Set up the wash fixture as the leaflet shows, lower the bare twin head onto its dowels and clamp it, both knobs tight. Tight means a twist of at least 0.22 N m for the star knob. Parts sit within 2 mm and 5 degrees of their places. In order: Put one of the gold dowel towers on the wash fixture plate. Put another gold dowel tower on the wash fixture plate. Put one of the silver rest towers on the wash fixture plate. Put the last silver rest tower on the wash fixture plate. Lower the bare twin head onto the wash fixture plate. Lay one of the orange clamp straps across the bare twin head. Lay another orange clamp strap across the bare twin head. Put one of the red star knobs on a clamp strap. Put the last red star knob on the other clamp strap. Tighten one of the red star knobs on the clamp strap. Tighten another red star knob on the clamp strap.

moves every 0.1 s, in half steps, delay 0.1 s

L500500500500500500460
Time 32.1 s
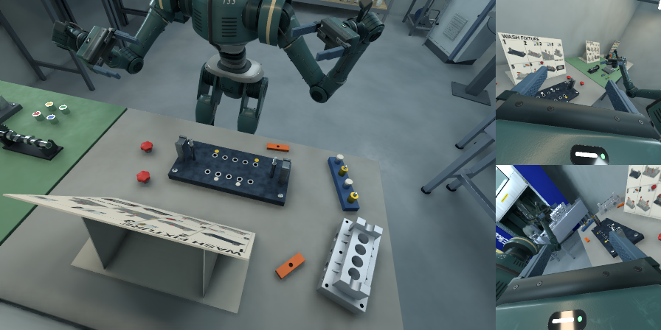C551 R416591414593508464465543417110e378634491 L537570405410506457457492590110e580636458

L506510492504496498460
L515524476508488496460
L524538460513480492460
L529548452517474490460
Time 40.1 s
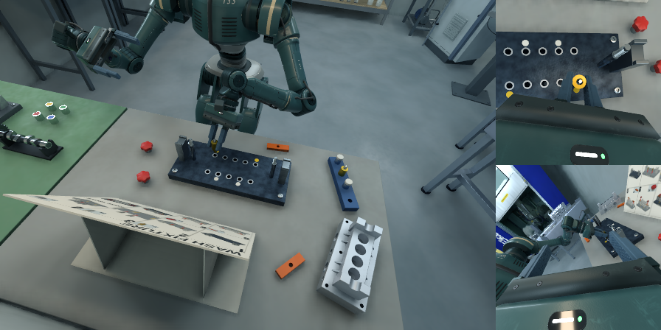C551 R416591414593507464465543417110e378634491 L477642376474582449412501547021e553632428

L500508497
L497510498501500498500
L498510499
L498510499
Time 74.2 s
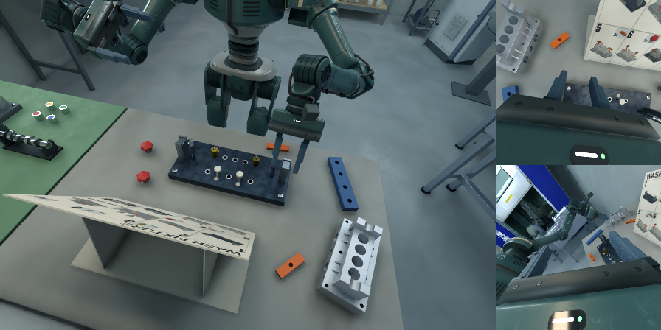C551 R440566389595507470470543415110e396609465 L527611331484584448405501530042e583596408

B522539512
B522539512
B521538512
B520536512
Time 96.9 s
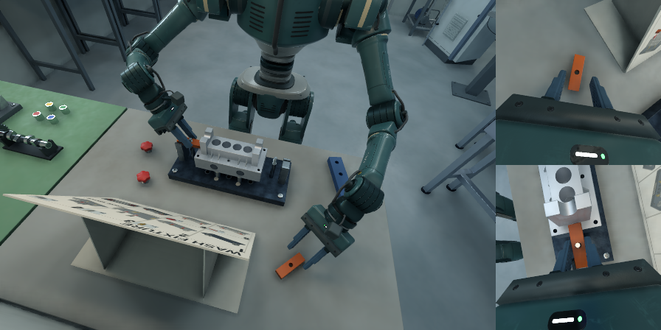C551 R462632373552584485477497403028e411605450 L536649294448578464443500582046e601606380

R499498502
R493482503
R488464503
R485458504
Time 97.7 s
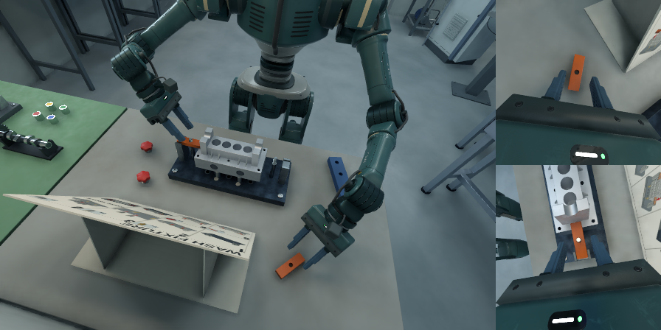C551 R459624374552584485477497403046e408601449 L536649294448578464443500582046e601606380

hold
L496510495
L491522489
L486528485
L483526486
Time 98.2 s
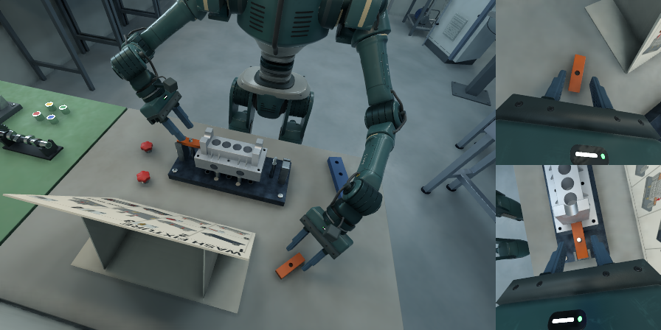C551 R460624374552584485477497403046e408601449 L535651293448578464443500582046e599606379

L485522490
L489516492
L494508495500500500500
hold
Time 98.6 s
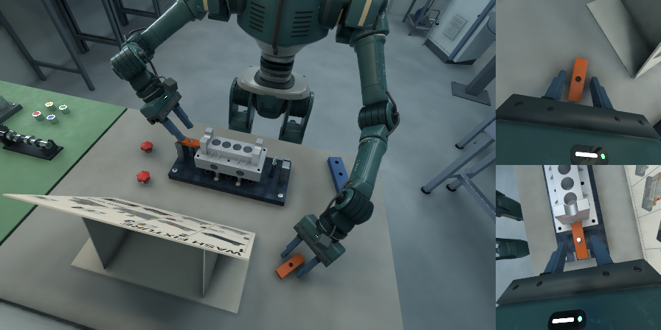C551 R459624374552584485477497403046e408601449 L532656290448578464443500582046e593606378

hold
hold
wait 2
L503502500
hold
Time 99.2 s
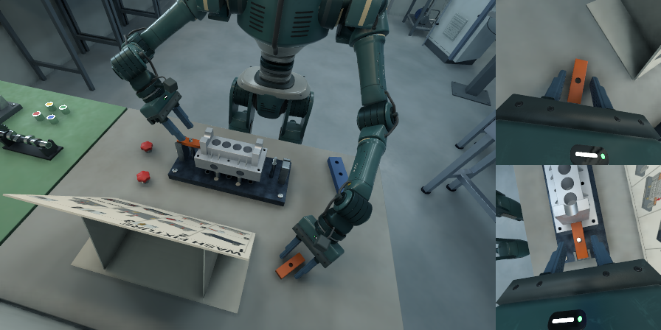C551 R460624374552584485477497403046e408601449 L532656290448578464443500582046e593606377

L501500498
hold
hold
L500500500500500500460
L500500500500500500460
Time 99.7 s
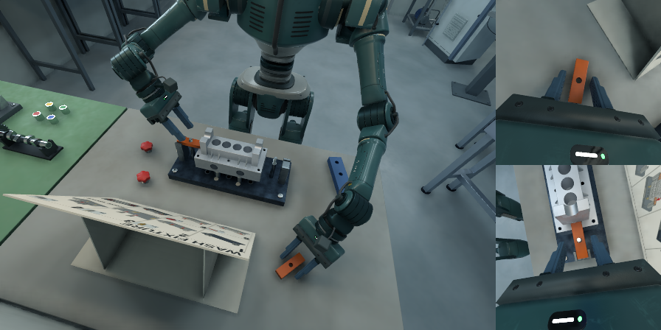C551 R460624374552584485477497403046e408601449 L532657290448578464443500582046e593606377

L500500500500500500460
L500500500500500500467
hold
hold
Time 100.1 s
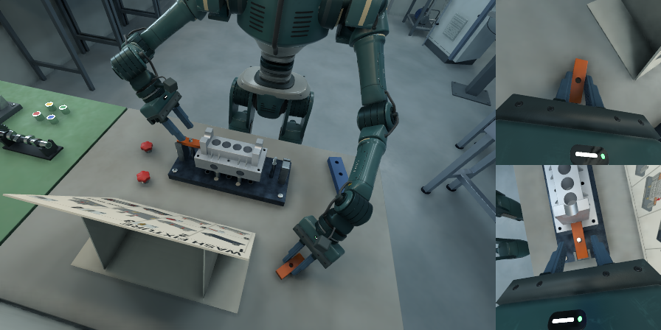C551 R460624374552584485477497403046e408601449 L532656290448578464443500582024e593606377

hold
hold
R489500502502510504511 L499476509500504500500
R477502505504520505500 L497450525500510500500
R467500508506528509500 L492436556500522500500
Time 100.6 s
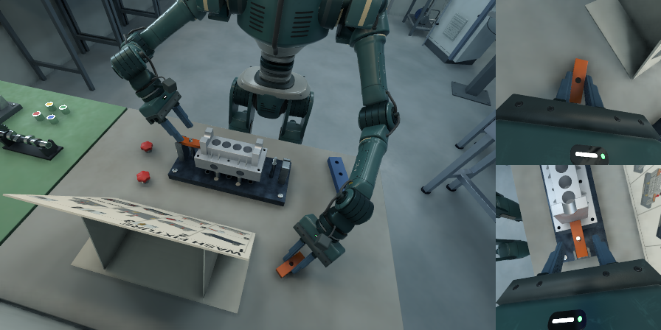C551 R458624374550585484473498404057e408601450 L532654291448578465444500583023e594606377

R461500509507534510500 L487440587500530500500
R460500508507536510500 L483446603500536500500
R459502510507536510500 L482450608502540501500
R459504512506536512500 L482450610502542501500e538502520
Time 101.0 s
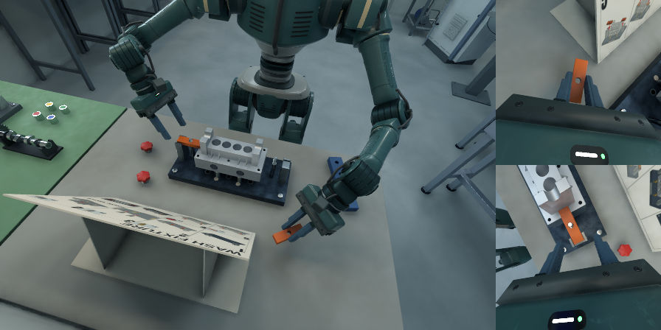C551 R450625376539589478451500413057e405598455 L529642308442578476463501593023e605606381

R460504511508536513500 L484448612502540501500
R461506509509536511500 L485448610502540501500
R461510509507536510500 L486450608501540498500
R463514510509534509500 L486450608501540498500
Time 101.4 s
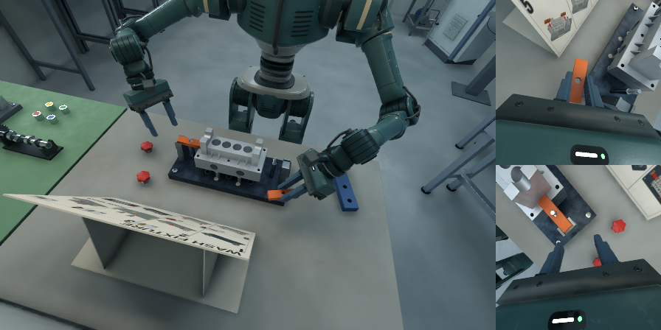C551 R442626378525593474430499429057e403595459 L526631331437578494491500600023e612606385

R466516513513534507500 L485450607500540500500
R469520512514536505500e502504501 L487458597502536501500
R469522512512536504500e503506502 L489472581502530501500
R470524511513536502500 L493496554502520501500
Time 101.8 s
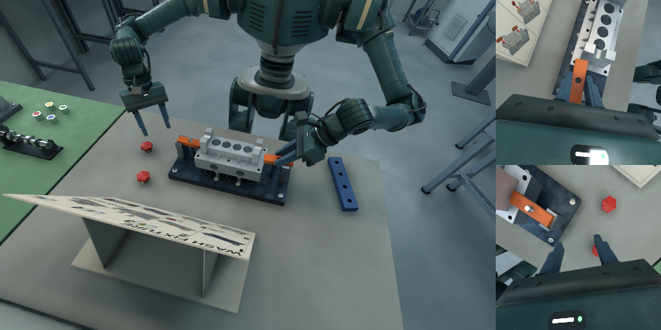C551 R435629380515596477414501449057e402594461 L523622351438578510516500599023e616604385

R472526512513536502500 L496516526500512500500
R473528510515536503500 L499516509
R473530513515534503500 L499506502
R473528510513534502500
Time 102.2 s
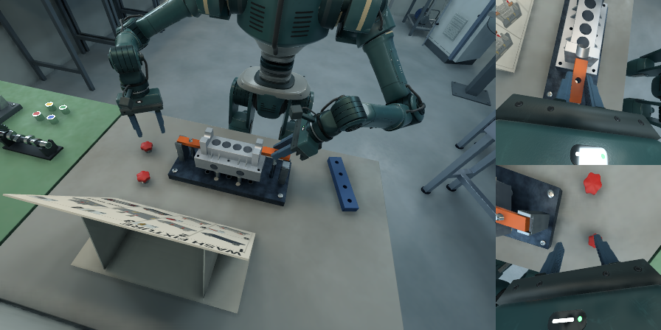C551 R429635382508598484404503473057e403595461 L522624357439578515524500597023e616605386

R473528513513536502500
R473528513513536502500
R475528511514534505500
R477524511512532504500
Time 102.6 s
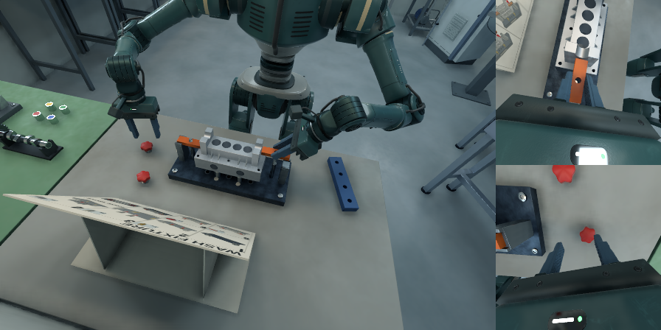C551 R423641385503600492400503498057e403596461 L522624357439578515524500597023e616605386

R480520508510528503500
R484516508509522501500
R488512506506516502500
R493506503
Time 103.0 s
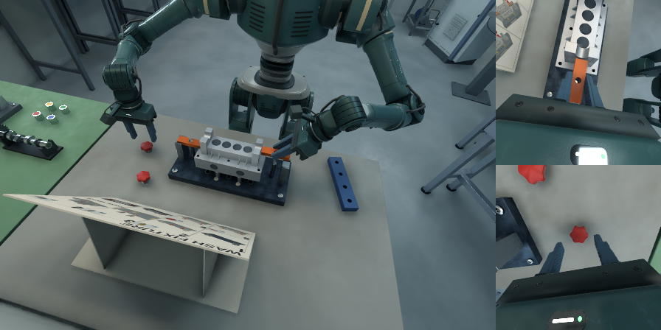C551 R420645386500600499401500517057e404598460 L522624357439578515524500597023e616605386

R496504502502504501500
hold
R500500500500500500500
hold
L501500498500500503500
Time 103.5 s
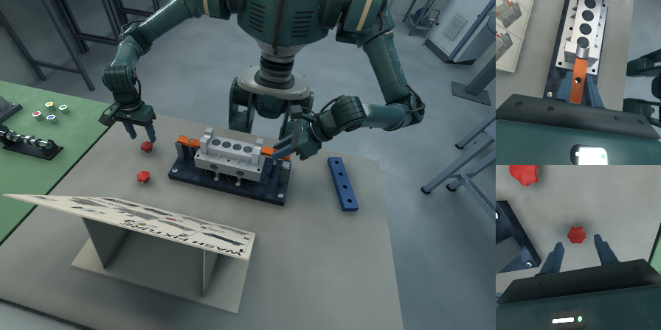C551 R419645387500600500402500520057e405598460 L522624357439578515524500597023e616605386

L503502495499498504500
L503506495
L502508497
L501510498
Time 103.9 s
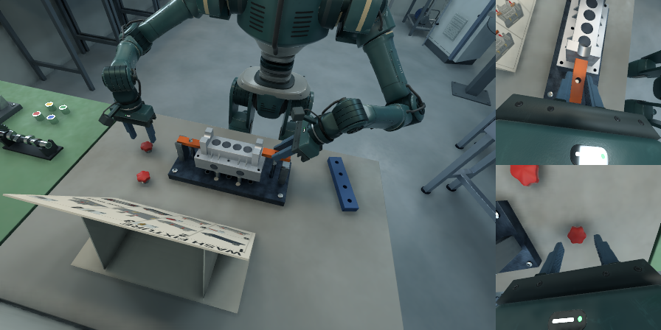C551 R419645386500600500402500520057e405598460 L522625356438577514523501597023e617606387

L500510500
L500510500
L500510500
L500512500
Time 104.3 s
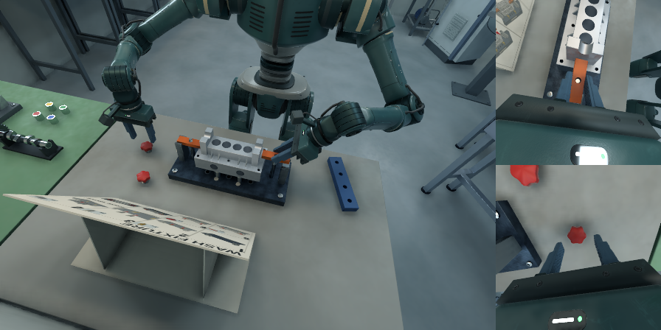C551 R419645387500600500402500520057e405598460 L522627356438577514523501597023e617606388

L500512500
L500510500
L500510500
L500510500
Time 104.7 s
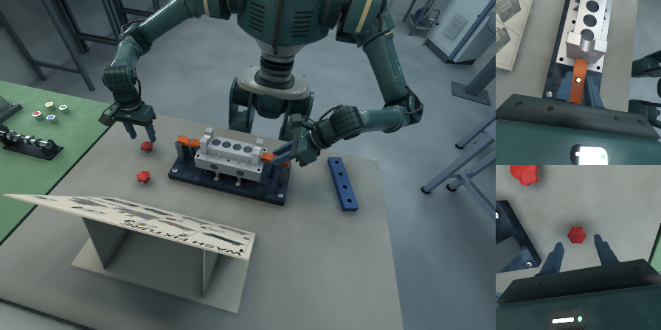C551 R419645387500600500402500520057e405598460 L522630356438577514523501597023e617607388

L500510500
L500510500
L500510500
hold
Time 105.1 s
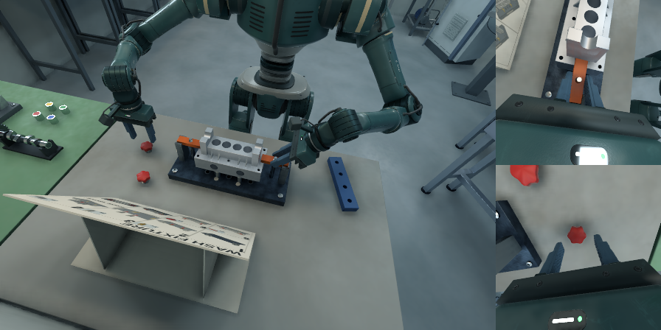C551 R419645387500600500402500520057e405598460 L522631356438577514523501597023e617608389

hold
R501500498 L500504500500500500523
R501500498501500498500 L500500500
hold
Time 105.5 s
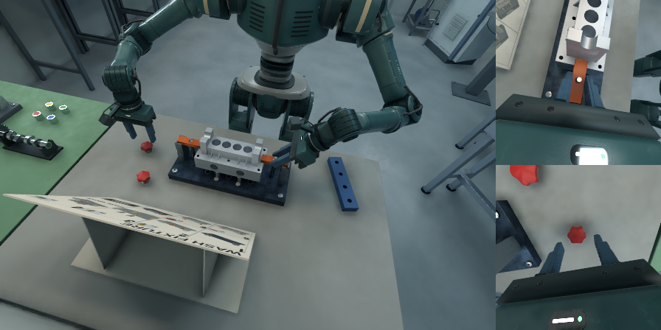C551 R419645387500600500402500520057e405598460 L522632356438578514523501597027e617608389

L503494500
L514476498
L527458493499498502500
L547452482499488502500
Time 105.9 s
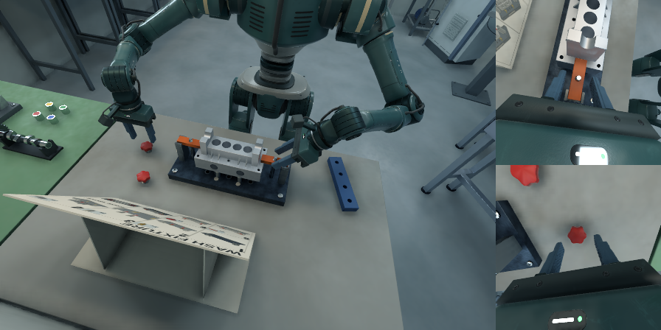C551 R419645386500600500402500520057e405598459 L524628356438577514523501597046e618607389

L563458474502478501500e548478519
L575466468502470501500
L580472464500468500500
L583476463500466500500
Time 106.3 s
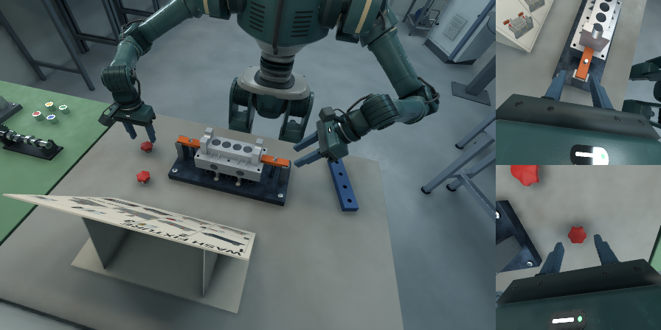C551 R419645386500600500402500520057e405598459 L538620350436576503506501600046e627602392

L580476464500468503500
L572480468499472502500
L561482473500476500500
L548486478500480500500
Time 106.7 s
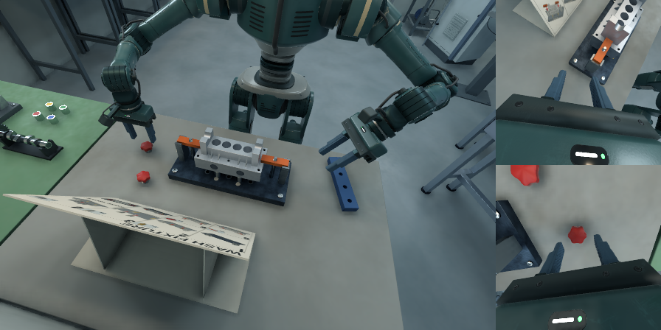C551 R419645386500600500402500520057e405598459 L554615343436576488484502599046e640594400

L536490484500484500500
L521494491
hold
hold
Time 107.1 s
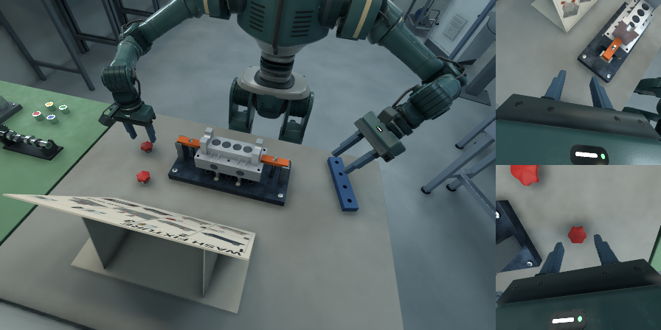C551 R419645386500600500402500520057e405598459 L560613340437576483475502597046e644590403

hold
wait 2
R502514497
R503530495
R504540498
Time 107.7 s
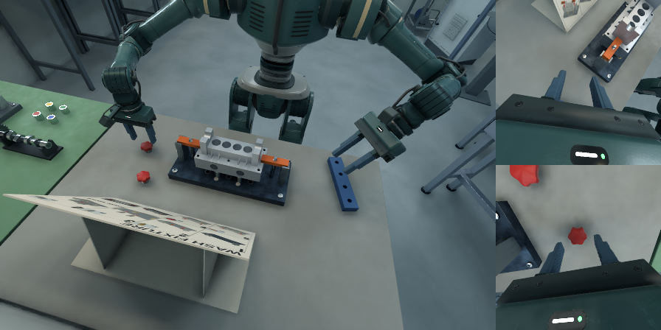C551 R419647386500600500402500520057e405598459 L560613340437576483475502597046e644590403

R500538500499500502500
R500532500
R500526500
hold
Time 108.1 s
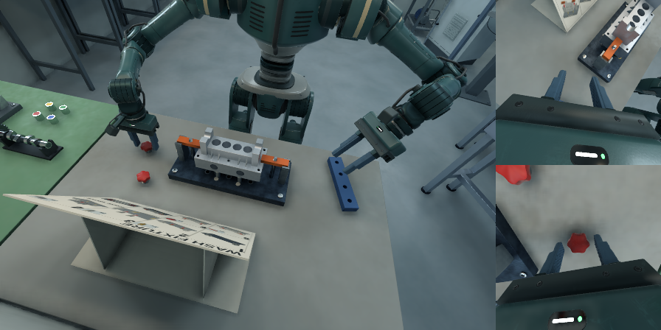C551 R420654386500600500402500519057e406601460 L560613340437576483475502597046e644590403

R500504500
R500500500
hold
R500500500500500500460
R500500500500500500460
R500500500500500500460
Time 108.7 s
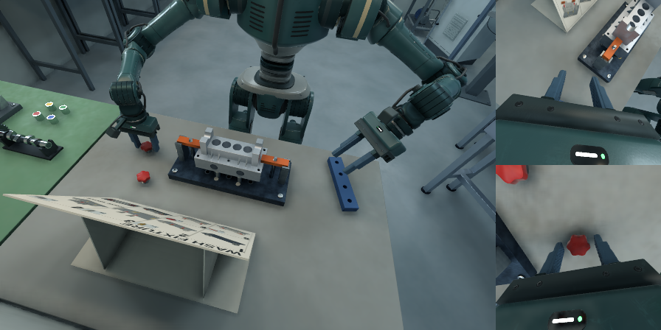C551 R419656386500600500402500519055e407601460 L560613340437576483475502597046e644590403

R500500500500500500460
R500500500500500500463
hold
hold
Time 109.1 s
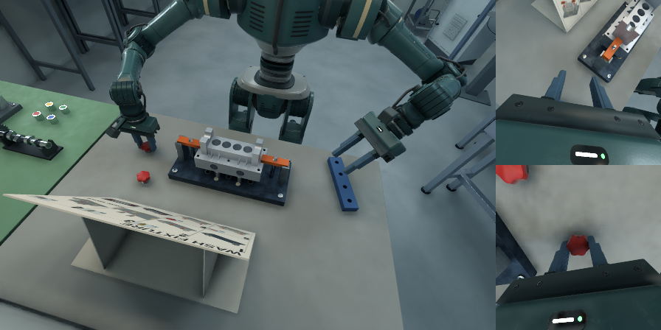C551 R419656386500600500402500519035e407601460 L560613340437576483475502597046e644590403

hold
R506472495500496500500
R515444486500494500500e500498480
R532430466500488500500
R552434449501482498500e510496431
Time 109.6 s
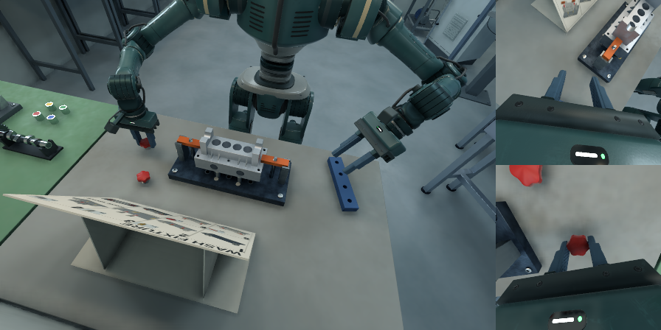C551 R421648384499600500401500517035e406601458 L560613340437576483475502597046e644590403

R563434439501478498500e505476417
R567438437498478499500e502460415
R573442436498476499500e505454415
R577448437498474499500e511450412
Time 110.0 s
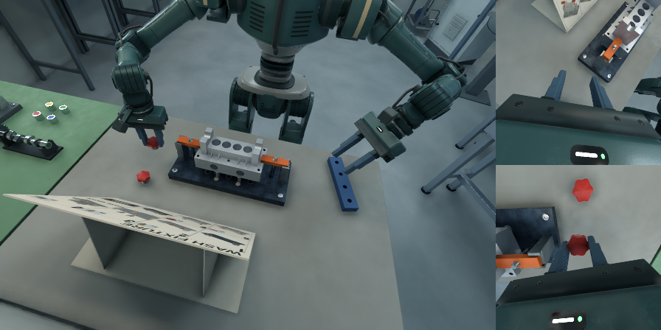C551 R434635372500600500400500501035e408597442 L560613340437576483475502597046e644590403

R580452439500472500500e519448412
R582458441500472500500e529452415 L500500500
R588466445498474499500e538458419
R595476450498476499500e549474425
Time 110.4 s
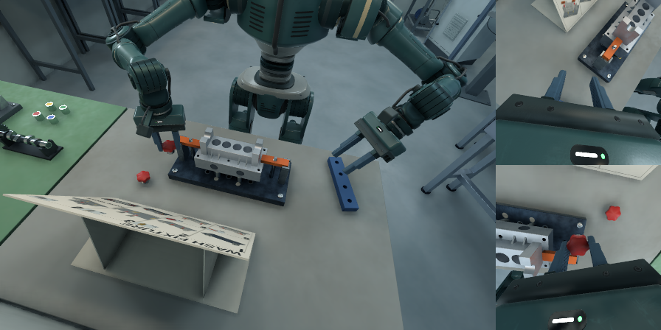C551 R451626359500600500402500482035e412587424 L560613340437576483475502597046e644590403

R600486453500478500500e559486429
R600492456501478498500
R602496457500478497500
R602498460498480499500
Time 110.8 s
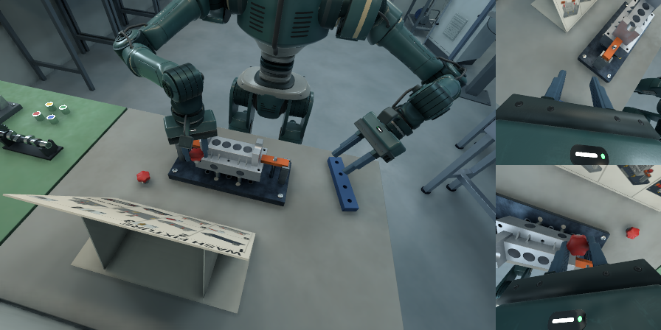C551 R471623350500600501406500466035e424582409 L560613340437576483475502597046e644590403

R604502461500482500500
R603504463500482500500
R604506464498482499500
R604506469498480499500
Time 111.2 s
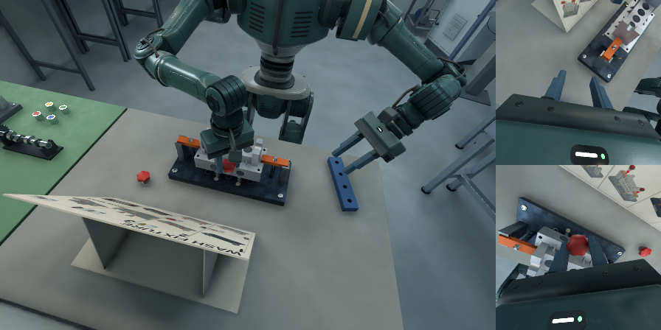C551 R493624342500600501412500453035e441581398 L560613340437576483475502597046e644590403

R603502487500478500500
R598492511498476499500
R581480546498476499500
R562472572498476499500
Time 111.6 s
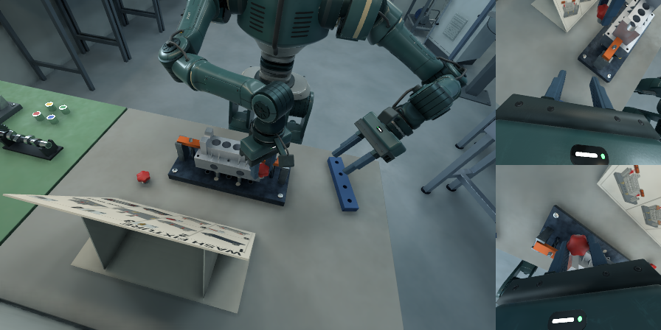C551 R514624341500600500420500440035e458578392 L560613340437576483475502597046e644590403

R547474578500478500500e493492500
R539484570500480500500e492482497
R526504546500486500500e492482497
R513522524e496496499
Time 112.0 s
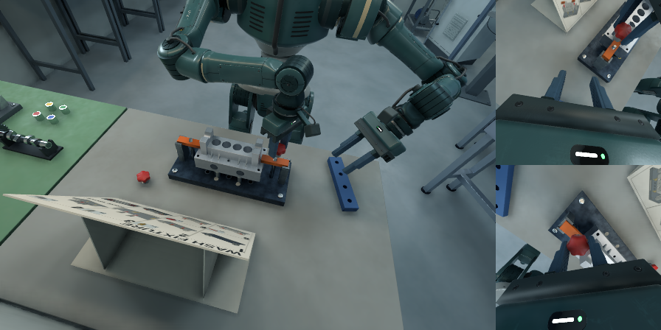C551 R523619356500600499431500428035e458577391 L560613340437576483476502597046e644590403

R504520508503498500500
hold
hold
hold
R497502500
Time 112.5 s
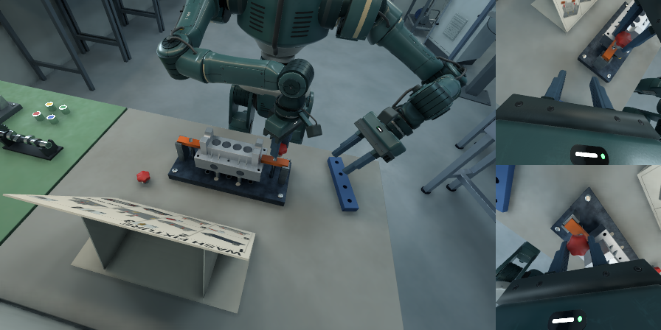C551 R524623358500600500432501427035e458576391 L560613340437576483475502597046e644590403

hold
R494506501
R493506500
R493508500
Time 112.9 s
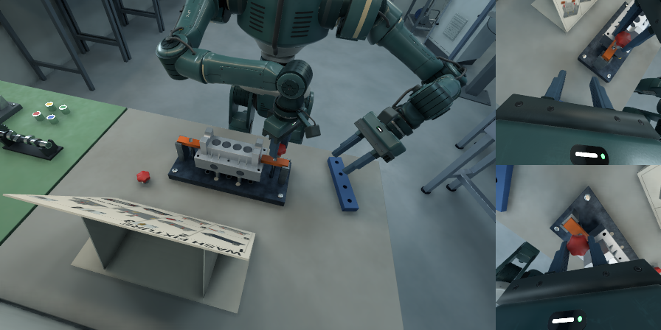C551 R523623358500600500432501427035e457577391 L560613340437576483475502597046e644590403

R496510499
R497512500
R497510500
R498510499
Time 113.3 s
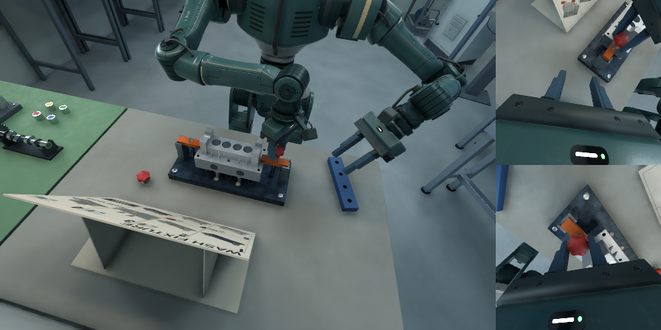C551 R523626358500600500432501427035e456578392 L560613340437576483475502597046e644590403

R500510500
R500508500
hold
R499504502500500500500
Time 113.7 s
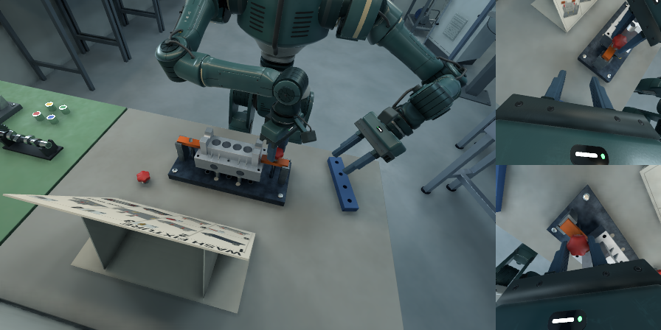C551 R523627358501600500432501427035e456579392 L560613340437576483475502597046e644590403

hold
hold
R499504502500530500500
R500506500500560500500
R500506500500588500500
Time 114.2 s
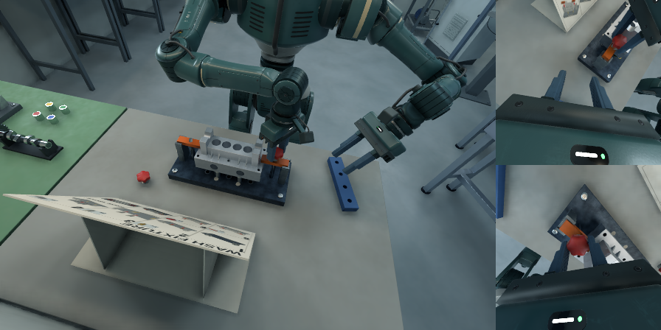C551 R523627358501600500423501437035e456579392 L560613340437576483475502597046e644590403

R499506502500606500500
R499506502500614500500
R499506502501616498500
R499508502501616498500
